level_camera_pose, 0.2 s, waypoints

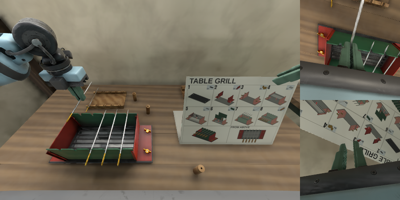R 377 163 242, -1 88 47, -76 30 -58, 16. L -274 281 282, -1 100 2, 100 1 0, 4. Base. Head 0 47. Camera 476, 0 73 69, 100 0 0
R594541310499588547424530442016 L432570320499600502600501500004 B500500500 E500500

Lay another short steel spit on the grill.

L435574307500600501600500500000 E499499
